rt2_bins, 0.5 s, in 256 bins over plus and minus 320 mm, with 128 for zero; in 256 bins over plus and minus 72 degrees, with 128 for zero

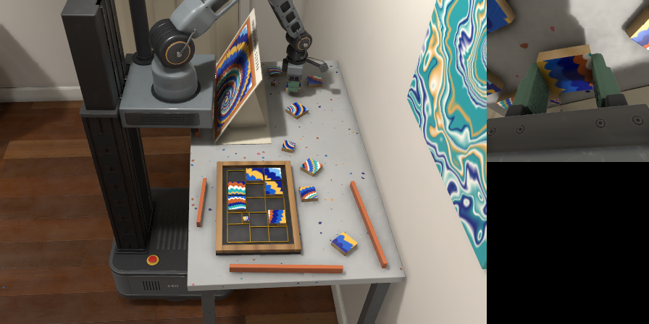R 463 194 865, 0 0 -100, -16 -99 0, 50. Base. Camera 261 -1329 2007, 1 70 -71, 100 0 1

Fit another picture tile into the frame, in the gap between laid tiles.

0 121 85 134 128 128 100 134 128 128 128
